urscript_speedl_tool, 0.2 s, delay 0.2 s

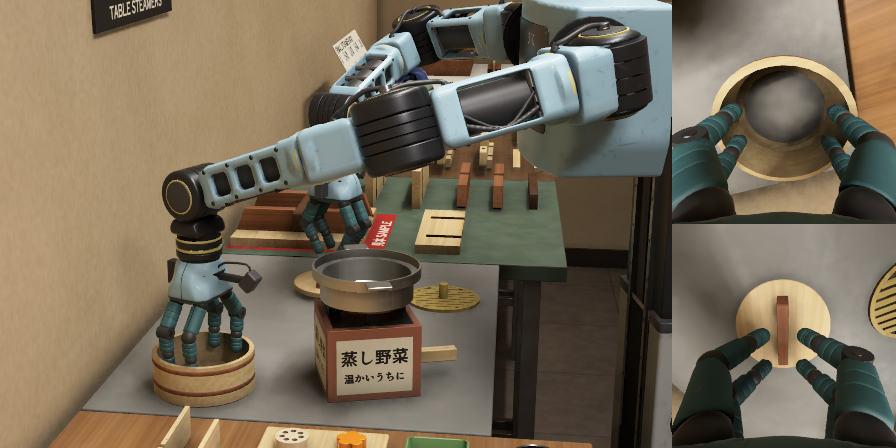R -4 544 1784, 0 100 0, 85 0 -52, 25, tips 19 -21 131, 19 21 131, -19 21 131, -19 -21 131. L -180 571 1389, 0 100 0, -50 0 -87, 83, tips 18 50 132, 19 -49 132, -19 -49 132, -19 49 132. Base. Camera 1471, 0 27 96, 100 1 0

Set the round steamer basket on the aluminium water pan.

speedl(in_tool([0.000, 0.000, 0.000, 0.00, 0.00, 0.00]), a=5) # right
rq_move(196) # right
set_thumb([0.000, 0.000, 0.000]) # right
set_index([0.000, 0.000, 0.000]) # right
set_middle([0.000, 0.000, 0.000]) # right
set_ring([0.000, 0.000, 0.000]) # right
speedl(in_tool([0.029, -0.036, -0.228, 0.00, 0.00, 0.89]), a=5) # left
rq_move(27) # left
set_thumb([0.002, 0.005, 0.001]) # left
set_index([0.000, -0.010, -0.002]) # left
set_middle([0.000, -0.005, 0.000]) # left
set_ring([0.000, 0.010, -0.002]) # left
set_base([0.000, 0.000, 0.00])
